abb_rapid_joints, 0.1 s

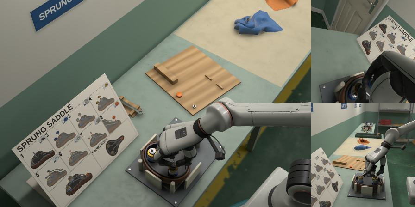R joints -23 -20 134 18 37 -50, 428 237 117, 2 3 -100, 71 70 3, 4, tips 26 49 154, 25 85 156, 9 63 106, -13 58 95, -30 57 85. Torso joints 371. Base. Camera 10 748 1256, 44 -45 -77, -72 -70 -1
MoveAbsJ [-23.0,-19.8,134.2,17.5,36.6,-49.9], vmax, fine, tool0;
g_MoveTo 3.5;
Set_thumb [25.7,49.3,153.7];
Set_index [25.3,84.8,156.1];
Set_middle [9.2,63.5,105.8];
Set_ring [-13.5,57.7,94.5];
Set_little [-29.9,56.6,84.7];
Set_torso [371.2];
Set_base [0.0,0.0,0.0];

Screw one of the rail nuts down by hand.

MoveAbsJ [-23.0,-19.8,134.2,17.5,36.5,-49.8], vmax, fine, tool0;
g_MoveTo 4.4;
Set_thumb [16.7,49.3,153.7];
Set_index [33.3,84.8,156.1];
Set_middle [9.1,63.5,105.7];
Set_ring [-13.5,57.7,93.9];
Set_little [-29.2,56.7,84.0];
Set_base [-0.2,0.0,0.0];
